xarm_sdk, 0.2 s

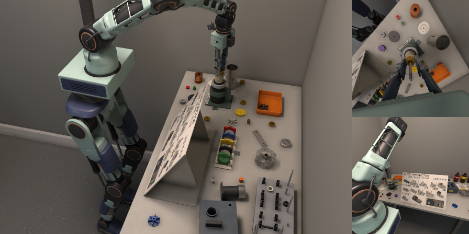R 476 238 187, 1 0 -100, 39 92 0, 29. Base. Camera 697 -1123 1109, -22 71 -66, 95 30 0
arm.set_servo_cartesian([476.5, 238.1, 186.9, 179.8, 0.2, 157.0])
arm.set_gripper_position(176)
base.move(0.0, 0.0, 0.0)

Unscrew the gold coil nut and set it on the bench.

arm.set_servo_cartesian([475.2, 238.5, 186.8, 179.4, -0.1, 168.2])
arm.set_gripper_position(0)
base.move(0.1, 0.2, 0.0)
